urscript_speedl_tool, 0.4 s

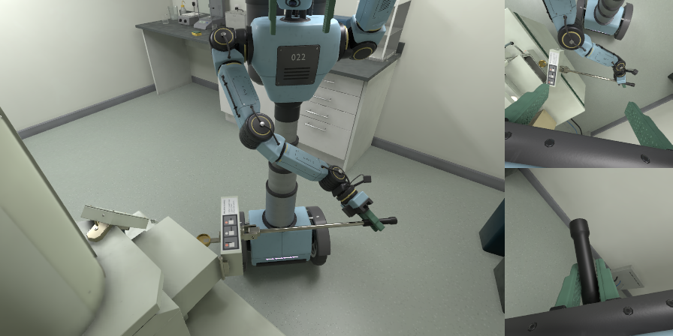R 392 694 558, 64 47 -60, 5 -81 -58, 21. L 104 131 666, 0 100 0, 100 0 9, 110. Camera 1555, -1 62 78, 100 1 0

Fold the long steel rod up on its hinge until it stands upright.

speedl(in_tool([0.043, 0.126, -0.078, -0.19, 0.24, 0.26]), a=5) # right
rq_move(227) # right
speedl(in_tool([0.000, 0.000, 0.000, 0.00, 0.00, 0.00]), a=5) # left
rq_move(0) # left
